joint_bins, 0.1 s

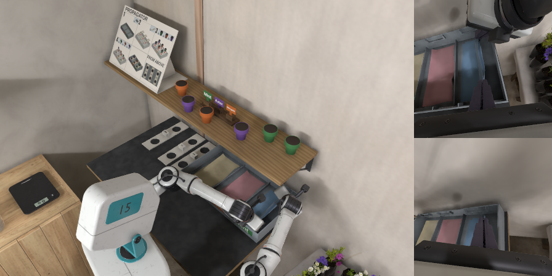R joints 101 15 -93 41 -66 54 24, 755 -56 941, 51 51 -69, 12 -84 -53, 2. L joints 116 -12 -98 61 -94 90 77, 568 -75 942, 51 17 -84, 14 -98 -11, 2. Torso joints 194. Base. Camera -77 -660 2153, 43 61 -66, 82 -57 -1

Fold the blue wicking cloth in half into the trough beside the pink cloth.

129 127 126 128 126 129 128 0 127 123 127 121 128 129 125 3 128 128 128 128
